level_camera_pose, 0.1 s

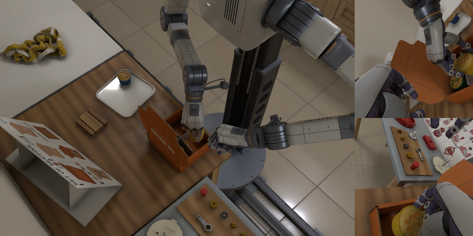R 66 1277 745, 0 100 1, -4 1 -100, 35, tips 15 13 125, 16 80 125, 6 44 66, -10 41 59, -22 41 53. L 119 1164 616, -44 89 -15, 80 31 -52, 10, tips 15 -29 124, 15 -65 125, 6 -44 75, -10 -40 66, -21 -39 60. Base. Camera 2164, 0 85 53, 100 0 0
R516819436500600501496501400035t500500500i500500500m500500500r500500500l500500500 L530791404456589485580531448010t500500500i500500500m500500500r500500500l500500500 B500500500

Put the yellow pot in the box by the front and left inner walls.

R516819436500600501495501400020t500505500i500495500 Li500501500r500499500
